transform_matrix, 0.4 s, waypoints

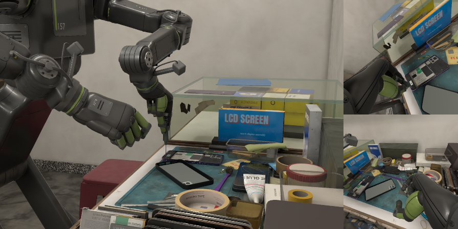R 370 -244 135, 0 65 -76, 100 0 0, 16, tips 17 25 107, 17 69 108, 6 44 74, -10 40 66, -21 39 59. L 367 8 96, 7 2 -100, -6 -100 -2, 2, tips 17 -34 124, 16 -56 126, 6 -45 62, -10 -44 56, -20 -38 54. Base. Camera 690 -953 349, -29 93 -21, 95 30 -1
right matrix: 0.000 1.000 0.003 0.370 0.764 -0.002 0.645 -0.244 0.645 0.002 -0.764 0.135; gripper: 0.016; thumb: 0.017 0.025 0.107; index: 0.017 0.069 0.108; middle: 0.006 0.044 0.074; ring: -0.010 0.040 0.066; little: -0.021 0.039 0.059
left matrix: 0.996 -0.058 0.068 0.367 -0.060 -0.998 0.018 0.008 0.066 -0.022 -0.998 0.096; gripper: 0.002; thumb: 0.017 -0.034 0.124; index: 0.016 -0.056 0.126; middle: 0.006 -0.045 0.062; ring: -0.010 -0.044 0.056; little: -0.020 -0.038 0.054
base: 0.000 0.000 0.000

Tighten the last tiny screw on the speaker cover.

right matrix: 0.000 1.000 0.003 0.370 0.764 -0.002 0.645 -0.243 0.645 0.002 -0.764 0.136; middle: 0.006 0.044 0.073; little: -0.021 0.040 0.059
left matrix: 0.976 0.210 0.060 0.367 0.209 -0.977 0.034 0.008 0.065 -0.021 -0.998 0.094; gripper: 0.000; thumb: 0.018 -0.052 0.118; index: 0.020 -0.036 0.118; ring: -0.010 -0.044 0.055; little: -0.020 -0.038 0.055
